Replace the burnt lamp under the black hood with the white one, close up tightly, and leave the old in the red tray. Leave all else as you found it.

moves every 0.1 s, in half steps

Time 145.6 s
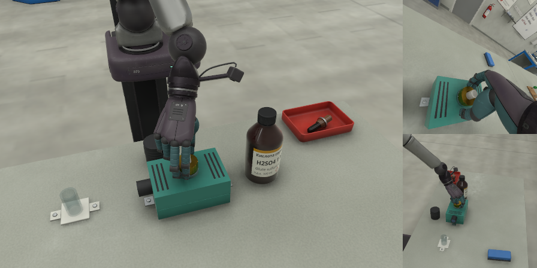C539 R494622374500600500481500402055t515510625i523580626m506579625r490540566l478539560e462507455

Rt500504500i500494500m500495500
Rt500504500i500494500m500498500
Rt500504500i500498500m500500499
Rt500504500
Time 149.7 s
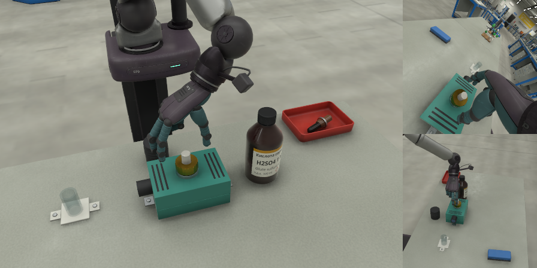C539 R492612377502600493407499462085t514497625i524597625m506596625r490540563l478540558e472511452

R442524614435526484500r500500502
R437542626429528482500r500500502l501500501
R436550627427528481500r500500502
R438554629427528481500
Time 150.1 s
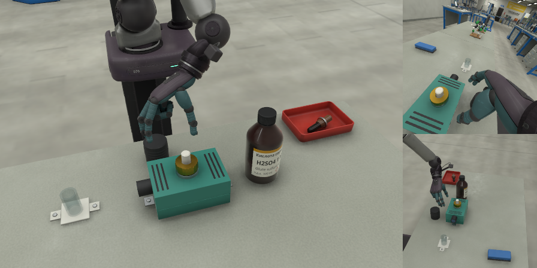C539 R484616394506590458403495476085t515497625i524597625m506597625r490540565l479539559e471504466

R438554624429528482500
R443552617430528483500
R451542596441522485500
R462530573453518488500
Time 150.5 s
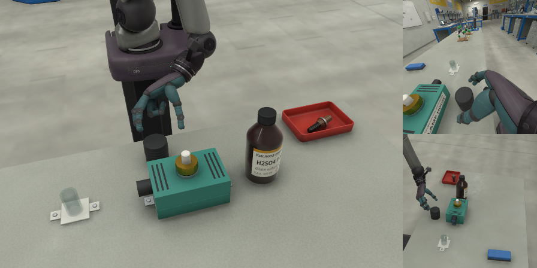C539 R475624411504569428400497491085t515497625i524597625m506597625r490540566l479539560e482507466

R475516545470510491500
hold
hold
R495500504
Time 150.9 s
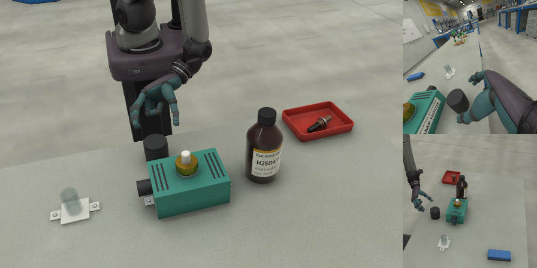C539 R472626416504559419400500496085t515497625i524597625m506597625r490540566l479539560e489511464

hold
hold
R498510487t500504500i500495500m500496500
R499522471i500494500m500495500
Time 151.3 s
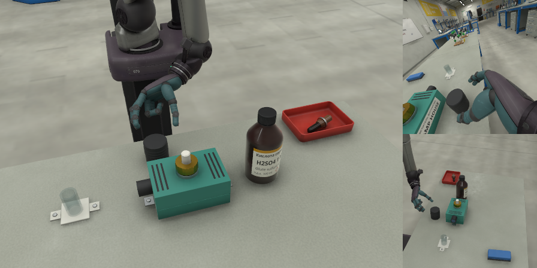C539 R472626415503559419400500496081t515499625i524594625m506595625r490540566l479539560e490512464

R500530458t500504500
R501534452t500504500i500494500m500495500
R500534453t500504500i500494500m500495500
R500530458t500504500i500494500m500495500
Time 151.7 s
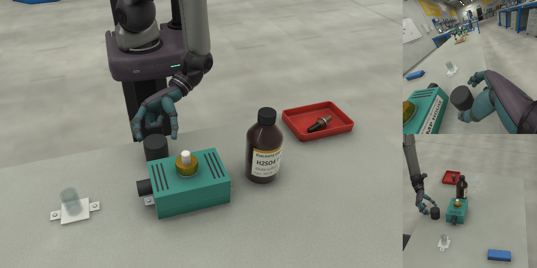C539 R472632408503559419400500496069t515504625i524587625m506588625r490540566l479539560e493516458

R499524467t500504500i500494500m500495500e516524477
R498518476t500504500i500494500m500495500e513518487
Rt500504500i500495500m500495500
Rt500504500i500495500m500495500
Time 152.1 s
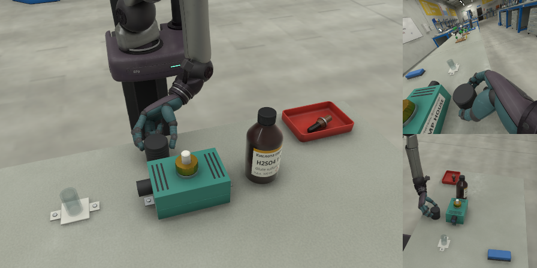C539 R473635404503559419400500496058t515508625i524580625m506582626r490540566l479539560e495520455

Rt500504500i500495500m500495500
Rt500504500i500495500m500495500
Rt500499500i500501500m500495500
R497500501m500494500
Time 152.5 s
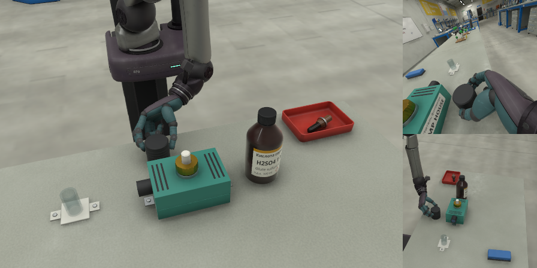C539 R473635404503559419400500496055t515508625i524579625m506578626r490540566l479539560e495520455

Rt500512499i499494499m500495498
Rt502538492i498482497m500485495r500500497l500500498
Rt505557480i497472493m499476490
Rt506560475i497470491m499472488r500500497l500500497
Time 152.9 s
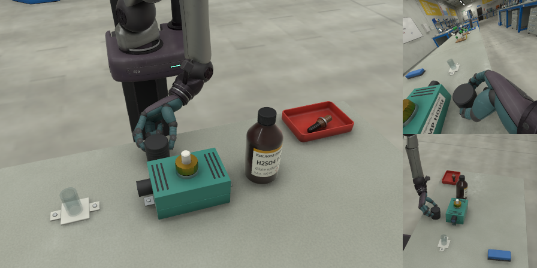C539 R473635404503559419400500496050t515512624i524577625m506576625r490540563l479539558e495520455

Rt507560474i497467490m499469488r500500497
Rm499469487r500500497l501500498
R497496501t507559473r500500497l501501498
R497480501r500500497l501501498
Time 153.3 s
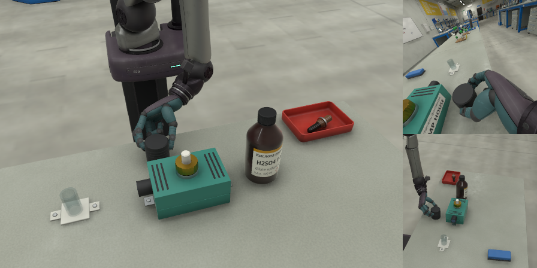C539 R473635404503559419400500496049t514512624i525577625m508576625r490540560l479540555e495520455

R498460499
R501426494500498500500r500501497l500500498
R510400483500492500500
R527388456500480500500t509560473l500500498
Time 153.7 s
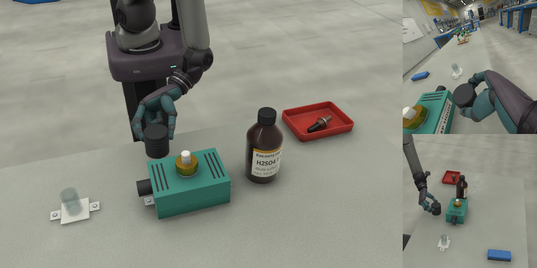C539 R473626403504559419400500495049t514512624i525576625m508576625r491541558l479540553e488513461

R544388428500466500500
R558394404500454500500r499501499l500501499
R566400395502450501500
R568406392502448501500
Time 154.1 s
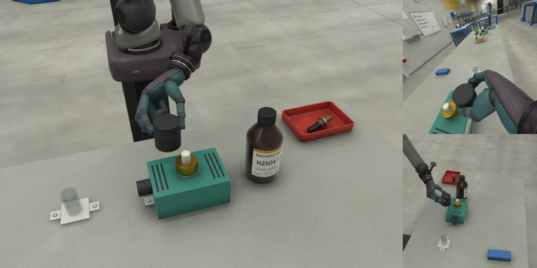C539 R483608388523560423404500472049t514512625i525576625m508576625r490542556l478541552e475503471

R565418397502450501500t510560472r500502499l500501499
R548460421500462500500
R530508450500474500500
R515542476
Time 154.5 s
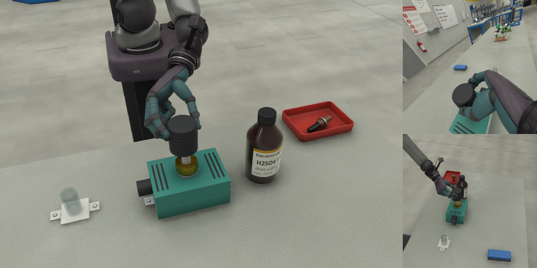C539 R491602377536560429411500454049t516512625i525577625m508576625r490543556l478542551e470502472

R505552491
R501538498
hold
hold
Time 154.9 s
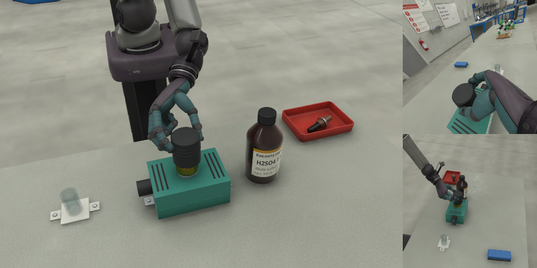C539 R492608376538561430412500452049t517512625i525577625m508576625r490543556l478542551e474505467

hold
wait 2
R496502502
R496506502
R496510502
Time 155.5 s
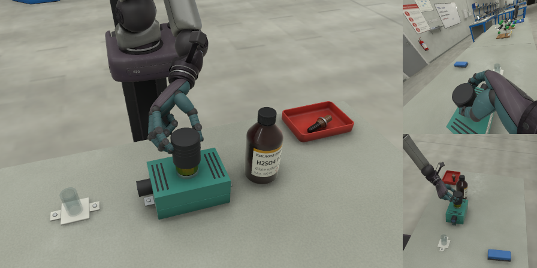C539 R492609376538560430412500452049t517512625i525577625m508576625r490543556l478542551e474505466

R496512502
R498514503
R498514503
R498514503
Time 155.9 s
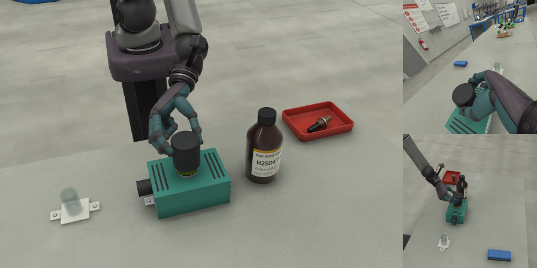C539 R492611376538560430412500452049t517512625i525577625m508576625r490543556l478542551e475506464

R497514501
R497514501
R497514501
R499514502
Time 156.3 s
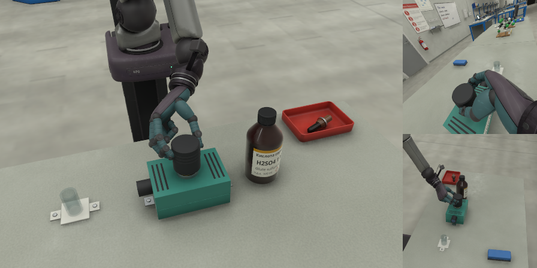C539 R492614376538561430412500452049t517512625i525577625m508576625r490543556l478542551e477507462

R499514502
R497514501
R497514501
R496514502
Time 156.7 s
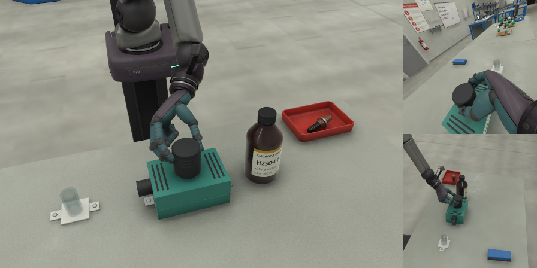C539 R492616376538561430412500452049t517512625i525577625m508576625r490543556l478542551e478508461

R498514503
R498514503
R499514502
R499516502
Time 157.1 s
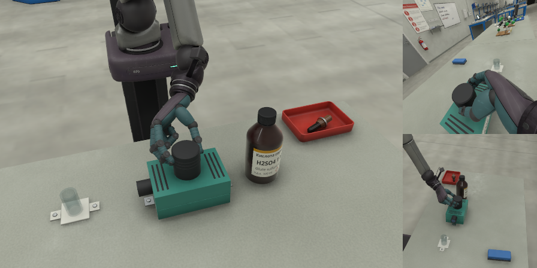C539 R492618376538560430412500452049t518512625i525577625m508576625r490543556l478542551e479509459

R499520502
R500522500
R500526500
R500530500t503559473m496470488
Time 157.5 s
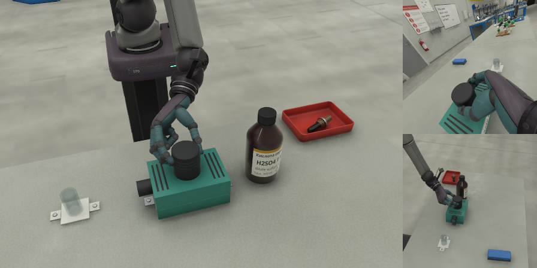C539 R492618376538559429412499452049t520512625i526577625m509576625r490543556l478542551e480510458

R501532498
R501536498
R499500497500500500500
R499500497503500499500
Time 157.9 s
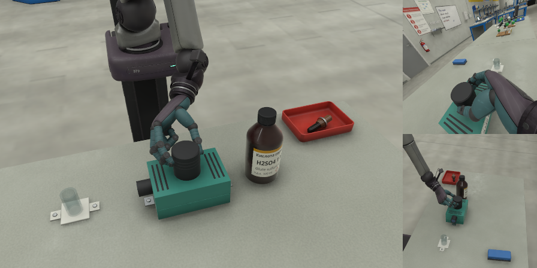C539 R492619376538558428412499452049t522512624i526577625m507575625r490543556l478542551e480511457

hold
hold
hold
hold
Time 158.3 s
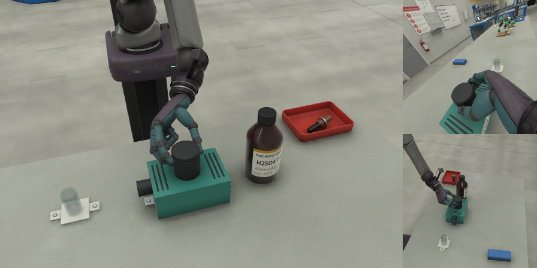C539 R492618376538559429412499452049t520512624i525577625m505575625r490543556l478542551e480510458

R500496500505500499500
R500492500
R500490500
hold
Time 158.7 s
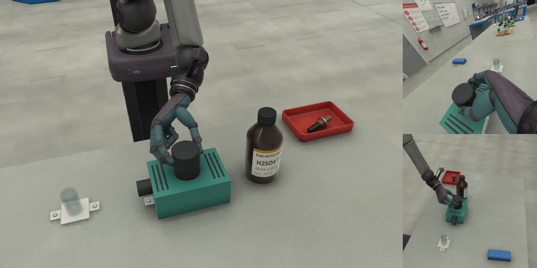C539 R492618376538561430412500452049t518512624i525577625m505575625r490543556l478542551e479509459

hold
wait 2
R497498501t503534492i498482496m501484495
R497500501t501500500i500499500m500499500
Rt500498500i500502500m500502500
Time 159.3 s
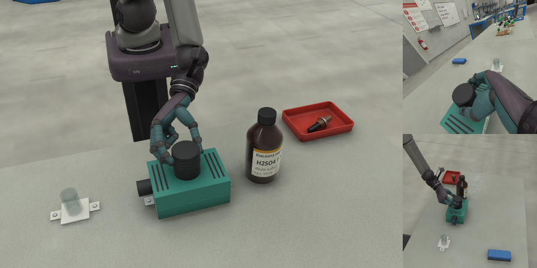C539 R492618376538560430412500452051t517511625i524578625m505576625r490543556l478542551e479509459

Rt500497499i500504500m500504500
Rt500491499i500510500m500510500r500499502l500499501
Rt500481498i500523499m501524499r500496504l501497503
Rt499485500i499517500m501519500r500499505l500499504
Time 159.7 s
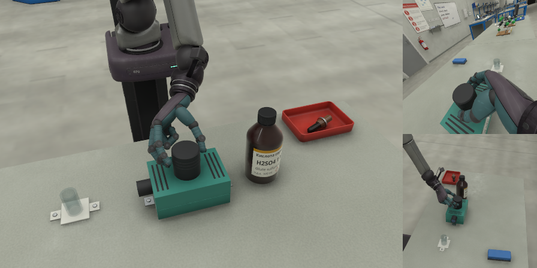C539 R492617376539560430412500452073t517501624i525590626m505588626r490542557l478541552e479509459

R496496502t498494500i499507499m501509499r500499503l500499503
R494486510t499502501m501500500r500501505l500499506
R487474520t499504501i500498500
R480456532
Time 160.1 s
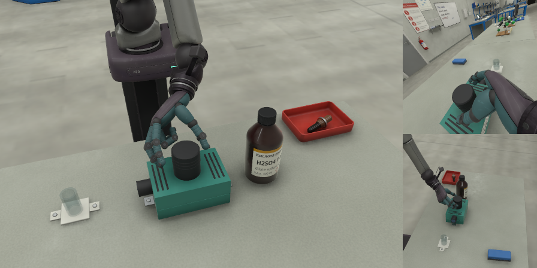C539 R492617377539560430412500452087t515495624i524597625m506597625r490541562l478539557e478508461

R476440539r500500502l501500501
R473424544
R473412544r500499501
R474404543r500499501
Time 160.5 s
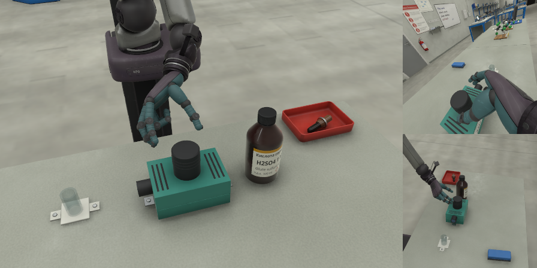C539 R488606383539560430412500452085t515497625i524597625m506597625r490541565l479539559e470501473

R476406539
R481418531
R487438525
R493462515
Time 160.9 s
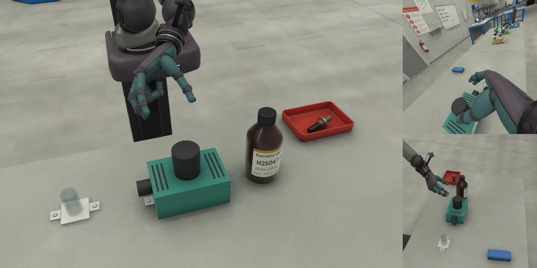C539 R485594388539560430412500452085t515497625i524597625m506597625r490540566l479539559e459497487

hold
hold
R497496501
hold
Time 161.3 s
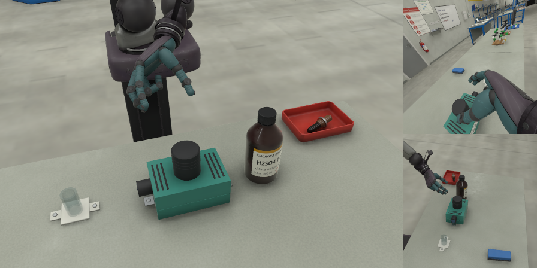C539 R485590389539560430412500452085t515497625i524597625m506597625r490540566l479539559e457497490

hold
hold
hold
hold
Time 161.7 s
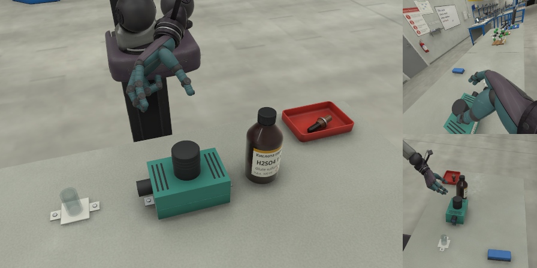C539 R485590389539560430412500452085t515497625i524597625m506597625r490540566l479539559e457497490

hold
hold
hold
hold
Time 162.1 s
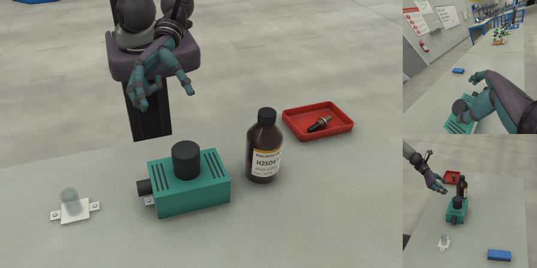C539 R485590389539560430412500452085t515497625i524597625m506597625r490540566l479539559e457497490

done
